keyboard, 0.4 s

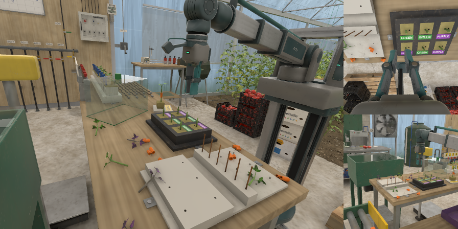R 71 117 556, 0 100 0, -47 0 88, 16. Camera 1174, 2 35 94, 100 -7 0

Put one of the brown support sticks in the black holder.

> d27 f50 s72
